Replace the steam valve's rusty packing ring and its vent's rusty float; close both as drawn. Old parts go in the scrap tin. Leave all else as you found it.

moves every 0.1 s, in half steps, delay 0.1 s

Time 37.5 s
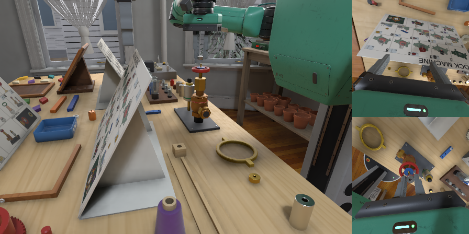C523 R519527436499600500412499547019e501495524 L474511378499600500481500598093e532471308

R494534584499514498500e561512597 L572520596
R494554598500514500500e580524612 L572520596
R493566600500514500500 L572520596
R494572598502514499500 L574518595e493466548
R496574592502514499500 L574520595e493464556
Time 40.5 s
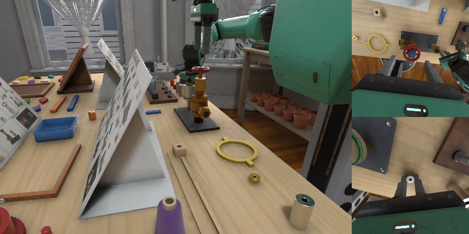C523 R517585489500600500430500572021e550512570 L519521434500600500481500598074e523464340

R497478499 L501514506
R499452498 L500532509
R499430498 L499552507
R497416499502500499519 L498564501
R496428497 L496556497
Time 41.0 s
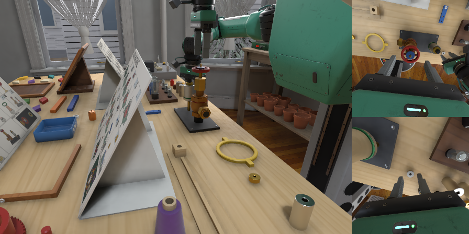C523 R517575489500600500430500572035e552510571 L520528435501600500481500598074e521467341

R498450496 L497538499e502490513
R497476499 L500524500
R497494499 L497516499
L496510497
L496506497
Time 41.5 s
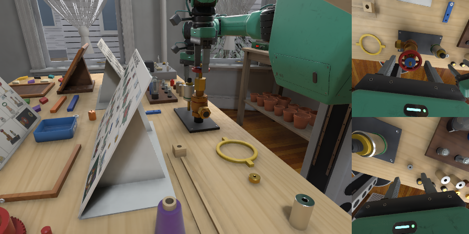C523 R517563490500600500430500572054e552507572 L520537435501600500481500598074e520471342

L497504499
hold
L497502499500500500460
L497502499500500500460
L497502499500500500460
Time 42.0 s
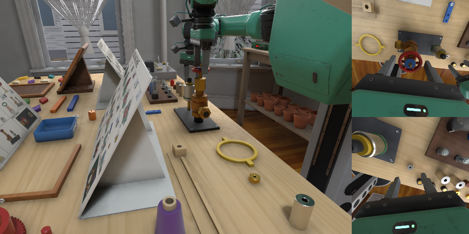C523 R517563489500600500430500572054e552507572 L520538435501600500481500598068e520471342

L497502499500500500490
L497502499500500500490
L497502499502500499490
hold
hold
hold
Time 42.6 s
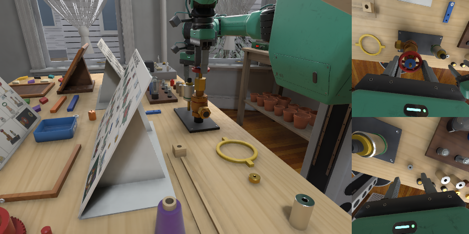C523 R517563490500600500430500572054e552507572 L519538435501600500481500598059e520471342

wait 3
R497502499
hold
hold
L497498499
L497490499
L497480499
R497500499500508500500 L497472499
R496486497500548500500 L497472499
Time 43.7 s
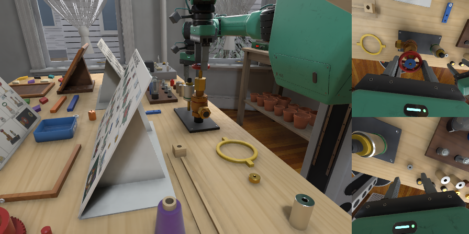C523 R517563490500600500431500572054e552507572 L519534435501600500481500598059e520470342

R497470495500590500500 L499476498
R498456492500606500500 L499484494
R497444486500610500500 L499488485
R498442479500612500500e501480502 L501490472
R499444471502612499500e490478498 L504492460
